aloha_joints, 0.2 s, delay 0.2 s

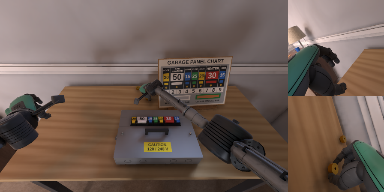R joints 59 5 -53 44 21 -43 1, 702 -65 18, 24 -27 -93, 84 53 7, 10, tips 15 29 124, 16 65 125, 6 44 69, -10 40 61, -21 40 55. L joints 3 71 -16 136 -3 -84 101, 467 359 196, 52 17 -84, -57 -66 -48, 48, tips 15 -15 124, 24 -78 125, 6 -78 125, -10 -40 66, -21 -39 60. Torso joints 287. Base. Camera 122 -5 554, 74 -5 -67, -6 -100 1
[0.044, 1.246, -0.277, 2.378, -0.053, -1.471, 1.771, 0.50, 0.015, -0.015, 0.124, 0.024, -0.078, 0.125, 0.006, -0.078, 0.125, -0.010, -0.040, 0.066, -0.021, -0.039, 0.060, 1.026, 0.084, -0.917, 0.764, 0.367, -0.743, 0.022, 0.11, 0.015, 0.029, 0.124, 0.016, 0.065, 0.125, 0.006, 0.044, 0.069, -0.010, 0.040, 0.061, -0.021, 0.040, 0.055, 0.287, 0.000, 0.000, 0.000]

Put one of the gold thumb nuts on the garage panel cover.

[0.043, 1.246, -0.277, 2.379, -0.053, -1.471, 1.771, 0.50, 0.015, -0.015, 0.124, 0.024, -0.077, 0.125, 0.006, -0.078, 0.125, -0.010, -0.040, 0.066, -0.021, -0.039, 0.059, 1.027, 0.096, -0.914, 0.798, 0.369, -0.769, 0.023, 0.00, 0.016, 0.044, 0.119, 0.018, 0.051, 0.121, 0.006, 0.044, 0.065, -0.010, 0.041, 0.057, -0.021, 0.041, 0.052, 0.287, 0.000, 0.000, 0.000]
